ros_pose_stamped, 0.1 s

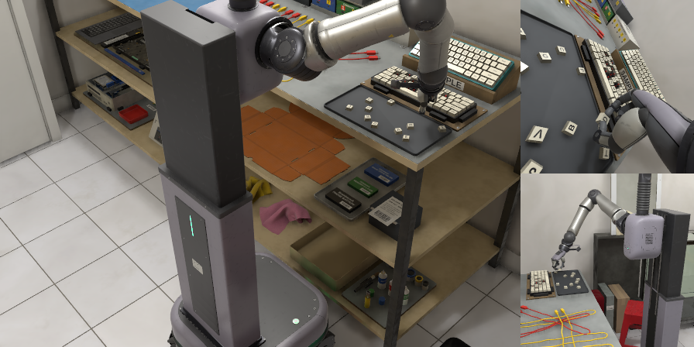R 446 -246 48, 0 1 -100, 86 51 0, 6, tips 14 26 90, 15 50 91, 5 38 53, -8 36 47. Base. Camera -784 -1043 976, 50 60 -62, 75 -66 -4
pose: {position: {x: 0.4460, y: -0.2463, z: 0.0476}, orientation: {x: -0.496, y: -0.868, z: -0.003, w: 0.001}}
gripper: {position: 0.0058}
thumb: {thumb_x: 0.0144, thumb_y: 0.0256, thumb_z: 0.0902}
index: {index_x: 0.0151, index_y: 0.0503, index_z: 0.0913}
middle: {middle_x: 0.0053, middle_y: 0.0376, middle_z: 0.0527}
ring: {ring_x: -0.0084, ring_y: 0.0356, ring_z: 0.0473}
base: {forward: 0.0000, left: 0.0000, turn_left: 0.000}

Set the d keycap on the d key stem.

pose: {position: {x: 0.4547, y: -0.2341, z: 0.0477}, orientation: {x: -0.579, y: -0.816, z: -0.001, w: 0.004}}
gripper: {position: 0.0000}
thumb: {thumb_x: 0.0152, thumb_y: 0.0310, thumb_z: 0.0874}
index: {index_x: 0.0159, index_y: 0.0445, index_z: 0.0885}
middle: {middle_x: 0.0053, middle_y: 0.0376, middle_z: 0.0526}
ring: {ring_x: -0.0083, ring_y: 0.0352, ring_z: 0.0472}
